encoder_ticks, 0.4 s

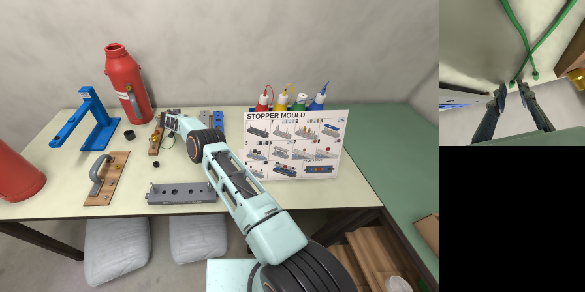R joints -27 86 16 32 -80 35 -95, 840 343 25, 79 -5 -61, 7 100 0, 30. Torso joints 337. Base. Head 0 47. Camera 0 135 693, 68 0 -73, 0 -100 0
1741,3027,2225,2412,1138,2448,965,30,337,0,0,2048,2047,2582

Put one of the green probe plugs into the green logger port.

1738,3043,2226,2390,1140,2445,957,30,337,0,0,2048,2047,2582
